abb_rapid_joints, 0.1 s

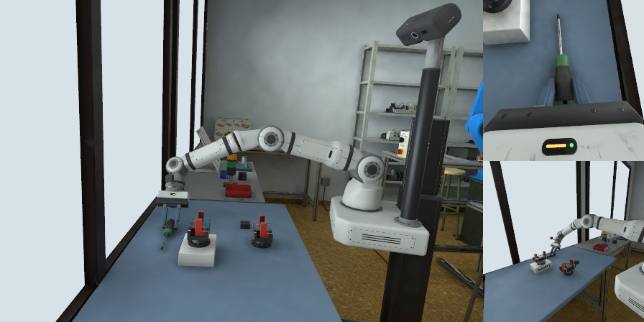R joints -15 71 46 40 68 73, 742 316 23, -14 58 -80, 97 24 1, 31. Torso joints 491. Base. Camera 295 1345 469, 19 -97 -18, -98 -20 6
MoveAbsJ [-14.7,71.0,46.0,39.9,68.0,73.4], vmax, fine, tool0;
g_MoveTo 31.2;
Set_torso [491.0];
Set_base [0.0,0.0,0.0];

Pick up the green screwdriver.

MoveAbsJ [-14.8,71.3,45.9,39.5,67.7,73.6], vmax, fine, tool0;
g_MoveTo 42.2;
Set_base [0.2,0.0,0.0];
